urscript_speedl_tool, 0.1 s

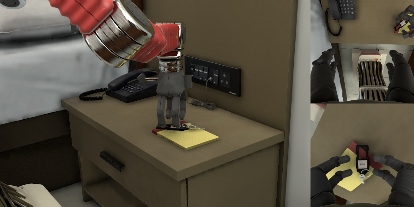R 30 417 1061, 0 100 0, 23 0 97, 49, tips 18 -33 132, 18 32 131, -18 32 131, -18 -32 131. L -189 180 1199, 0 100 0, 56 0 -83, 126, tips 18 74 147, 18 -74 147, -18 -74 147, -18 74 147. Camera 838, -1 32 95, 100 4 0

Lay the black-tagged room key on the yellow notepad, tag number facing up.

speedl(in_tool([0.002, -0.002, 0.029, 0.00, 0.00, 0.00]), a=5) # right
rq_move(164) # right
set_thumb([0.000, 0.000, 0.000]) # right
set_index([0.000, 0.000, 0.000]) # right
set_middle([0.000, 0.000, 0.000]) # right
set_ring([0.000, 0.000, 0.000]) # right
speedl(in_tool([0.000, 0.000, 0.000, 0.00, 0.00, 0.00]), a=5) # left
rq_move(0) # left
set_thumb([0.000, 0.000, 0.000]) # left
set_index([0.000, 0.000, 0.000]) # left
set_middle([0.000, 0.000, 0.000]) # left
set_ring([0.000, 0.000, 0.000]) # left
